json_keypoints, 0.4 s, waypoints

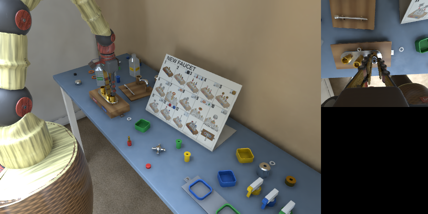R 505 275 109, 0 0 -100, -5 -100 0, 15. Base. Camera -27 -720 809, 53 62 -59, 76 -65 0
{"arm": {"points": [505.7, 275.5, 228.6, 506.4, 293.1, 108.6, 504.5, 257.8, 108.6]}, "base": [0.0, 0.0, 0.000]}

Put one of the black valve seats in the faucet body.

{"arm": {"points": [503.9, 276.2, 226.6, 505.2, 290.3, 106.5, 503.6, 260.6, 106.7]}}
